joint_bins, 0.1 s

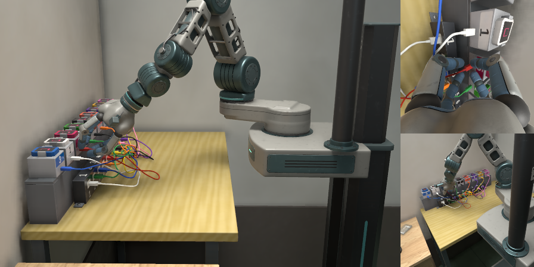R joints 23 -75 24 124 33 0 86, 625 162 132, 71 1 -70, 51 -69 51, 26, tips 0 -22 158, 22 0 157, 0 23 157, -23 0 157. Torso joints 592. Base. Camera 267 1257 479, 5 -96 -27, -100 -5 0

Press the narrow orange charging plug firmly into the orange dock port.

128 126 126 130 129 129 129 41 128 128 128 128 128 128 128 128 128 128 128 128 128 128 128 128
